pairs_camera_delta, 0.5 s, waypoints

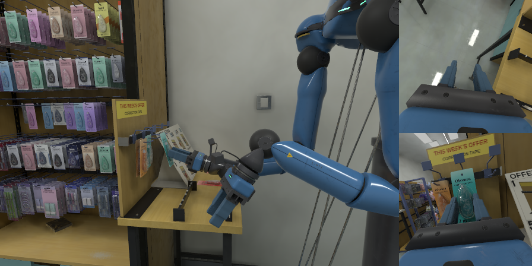R -104 76 860, -95 -31 9, 14 -15 98, 36. L 39 212 561, -55 83 7, -9 -14 99, 40. Base. Camera 410, -2 -99 -14

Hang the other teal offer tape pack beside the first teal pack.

R: position x=-13 y=+5 z=+3 rotation rx=+0.1 ry=+0.4 rz=+0.8 grip=-36 | L: position x=+0 y=+0 z=+0 | base forward=+0 left=+0 turn_left=+0.0
